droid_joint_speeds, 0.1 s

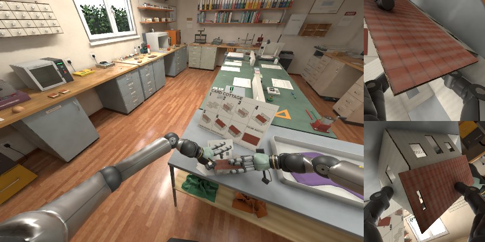R joints 67 78 -93 109 -22 24 -1, 512 -237 940, 32 78 -54, -65 59 47, 91, tips 0 -56 145, 23 103 129, 0 52 147, -23 103 129. L joints 42 16 -55 90 -54 -21 75, 526 -156 895, 16 -75 -64, -56 46 -68, 38, tips 0 28 144, 23 -101 130, 0 -28 146, -23 -101 130. Torso joints 762. Base. Camera 136 6 1499, 76 8 -64, 10 -100 0

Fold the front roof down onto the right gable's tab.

[-0.02, 0.02, 0.02, 0.12, 0.04, -0.26, 0.13, 0.43, 0.000, 0.015, -0.004, 0.000, -0.026, 0.020, 0.000, -0.022, 0.000, 0.000, -0.025, 0.021, 0.00, 0.00, 0.00, 0.00, 0.00, 0.00, 0.00, 0.55, 0.000, 0.000, 0.000, 0.000, 0.000, 0.000, 0.000, 0.000, 0.000, 0.000, 0.000, 0.000, 0.000, 0.000, 0.000, 0.00]
